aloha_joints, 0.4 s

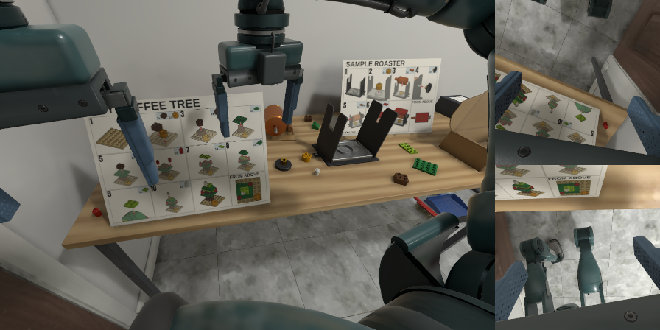R joints 131 41 -101 106 -56 98 -116, 384 -161 276, 0 0 -100, 0 -100 0, 110. L joints 130 29 -84 113 -47 98 -91, 280 69 305, 0 0 -100, 0 100 0, 110. Torso joints 259. Base. Camera 108 -31 436, 71 -28 -65, -37 -93 0
[2.273, 0.513, -1.460, 1.981, -0.820, 1.714, -1.582, 1.00, 2.285, 0.720, -1.764, 1.844, -0.983, 1.707, -2.030, 1.00, 0.259, 0.000, 0.000, 0.000]

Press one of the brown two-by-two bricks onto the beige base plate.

[2.262, 0.500, -1.474, 1.976, -0.838, 1.700, -1.569, 0.60, 2.284, 0.748, -1.764, 1.862, -0.989, 1.713, -2.037, 1.00, 0.259, 0.000, 0.000, 0.000]
